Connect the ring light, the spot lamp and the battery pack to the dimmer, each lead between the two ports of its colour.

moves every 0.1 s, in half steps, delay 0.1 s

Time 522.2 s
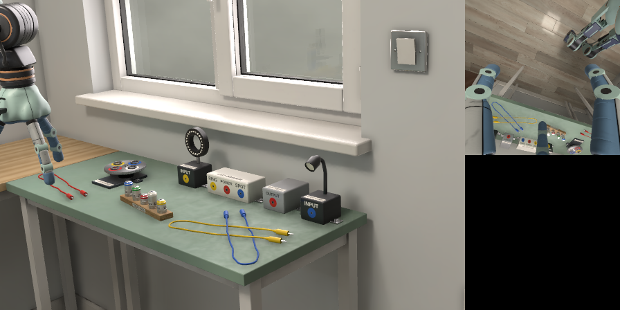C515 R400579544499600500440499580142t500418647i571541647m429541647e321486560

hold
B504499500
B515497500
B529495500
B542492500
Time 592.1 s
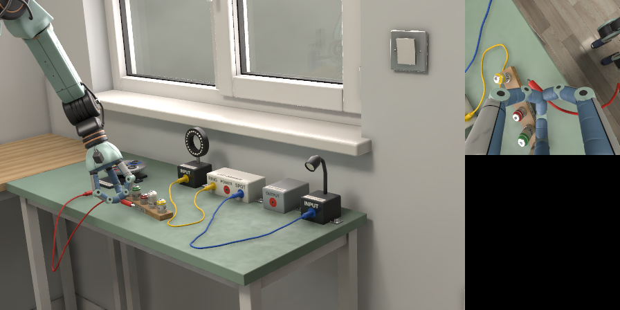C515 R420634651533591474415541534001t500492631i509503634m492502634e371505627

hold
hold
hold
hold
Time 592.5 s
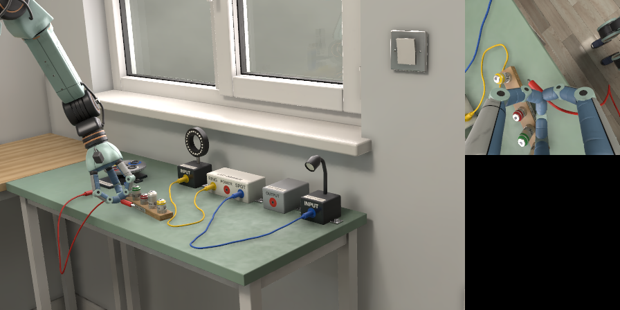C515 R420634651533591474415541534001t500492631i509503634m492502634e371505627

hold
hold
hold
hold
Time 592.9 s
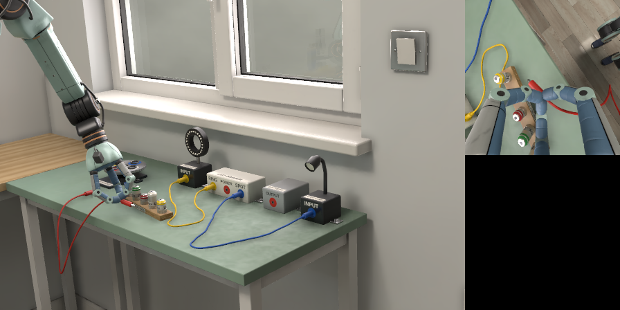C515 R420634651533591474415541534001t500492631i509503634m492502634e371505627

hold
hold
hold
hold
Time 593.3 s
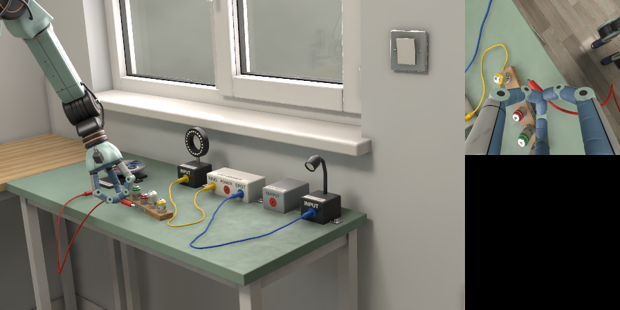C515 R420634651533591474415541534001t500492631i509503634m492502634e371505627

hold
hold
hold
hold
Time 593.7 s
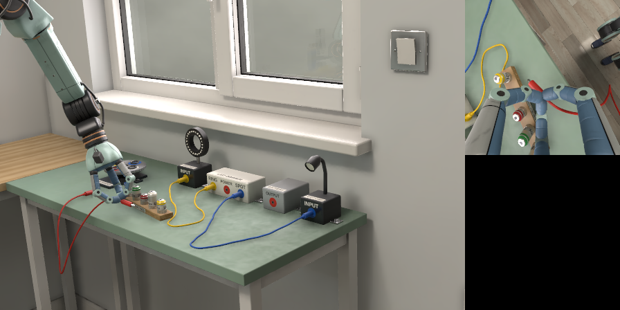C515 R420634651533591474415541534001t500492631i509503634m492502634e371505627

hold
hold
hold
hold
hold
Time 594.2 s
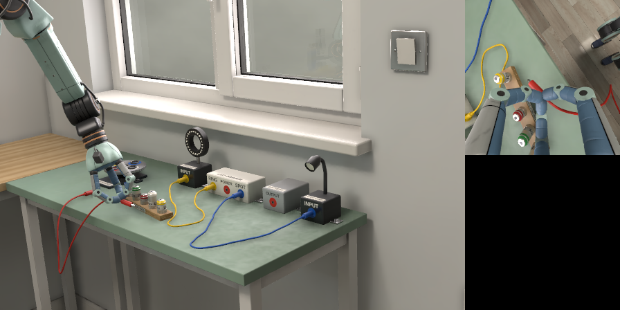C515 R420634651533591474415541534001t500492631i509503634m492502634e371505627

hold
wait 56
R516486484503502499500
R532472467505502497500
R546458450508494496500
